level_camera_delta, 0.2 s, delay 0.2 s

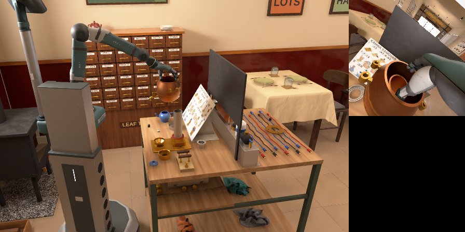R -50 554 1690, 16 97 16, 96 -19 19, 85, tips 17 4 127, 20 104 125, 5 103 126. Base. Camera 974, 0 43 90, 100 1 0

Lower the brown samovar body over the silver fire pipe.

R500498498500500500511t504457481i511527484m488538483 B500500404
